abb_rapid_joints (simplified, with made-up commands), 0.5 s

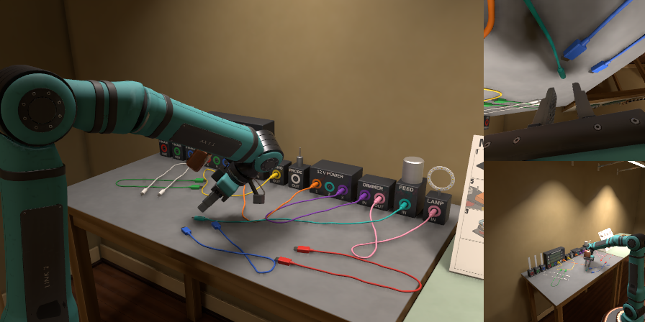R joints -7 1 115 36 93 -133, 521 190 51, -48 52 -70, -74 -67 0, 28. Camera 23 -783 561, 50 80 -34, 84 -54 -3
MoveAbsJ [-7.4,1.2,115.1,35.6,93.0,-132.6], v10, fine, tool0;
g_MoveTo 28.2;

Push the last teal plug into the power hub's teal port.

MoveAbsJ [-8.1,1.8,118.2,36.3,89.2,-133.8], v80, fine, tool0;
